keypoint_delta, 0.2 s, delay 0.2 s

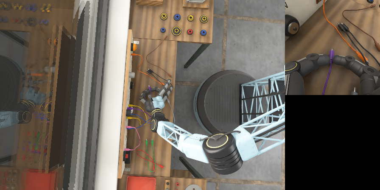R 58 1455 161, -16 63 76, 94 -13 31, 4, tips 0 -17 158, 30 123 158, 0 11 160, -30 124 157. Base. Camera 1467, 1 100 9, 100 -1 0

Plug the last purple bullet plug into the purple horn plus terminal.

R501474500503498502495500499t500506497i500489508m500491495r500490508 B500500500
